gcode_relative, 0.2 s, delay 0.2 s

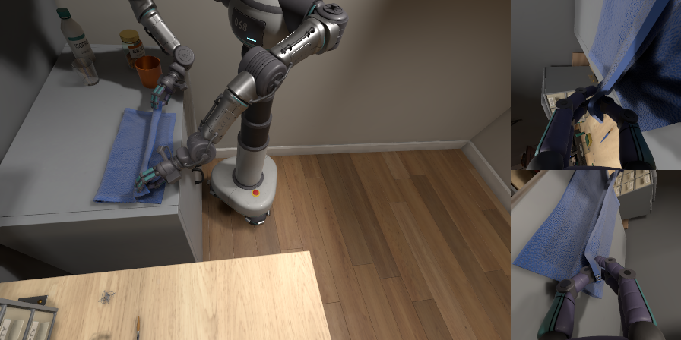R 367 -130 948, 88 19 -43, 45 -8 89, 0, tips 0 -2 97, 8 4 98, -8 3 97. L 575 62 947, 84 -36 -40, -36 16 -92, 0, tips 0 4 97, 8 -5 98, -8 -3 98. Camera 676 415 1480, -50 -28 -82, -61 79 10

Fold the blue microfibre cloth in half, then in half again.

T1 G91 G1 X-4.7 Y5.7 Z-6.5 A-0.9 B-0.5 C0.2 S0.0
T2 G91 G1 X-3.2 Y4.4 Z-6.4 A0.6 B0.7 C-0.6 S0.0
